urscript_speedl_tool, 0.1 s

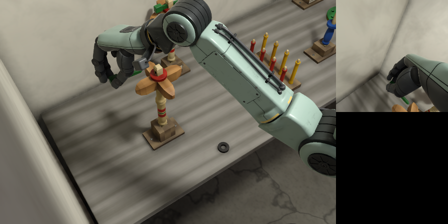R -150 610 547, -28 96 -7, -76 -17 62, 9, tips 20 42 148, 30 69 150, 8 70 150, -13 49 75. Camera 925, -3 81 59, 100 4 0

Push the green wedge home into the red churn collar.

speedl(in_tool([-0.037, -0.068, 0.019, 0.10, 0.01, -0.07]), a=5)
rq_move(243)
set_thumb([0.000, 0.000, 0.000])
set_index([0.000, 0.000, 0.000])
set_middle([0.000, 0.000, 0.000])
set_ring([0.000, 0.000, 0.000])
